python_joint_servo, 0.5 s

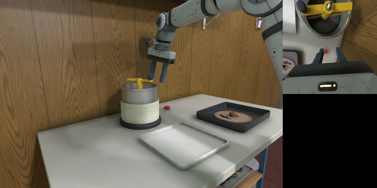R joints 19 17 79 6 74 65, 604 -165 164, 21 3 -98, 97 8 21, 42. Torso joints 240. Camera 136 413 262, 68 -70 -22, -72 -69 -3
arm.servo_j([0.333, 0.299, 1.371, 0.105, 1.284, 1.133])
arm.gripper.move(0.042)
torso.move(0.240)

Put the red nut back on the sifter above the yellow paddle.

arm.servo_j([0.393, 0.435, 1.341, 0.041, 1.304, 0.387])
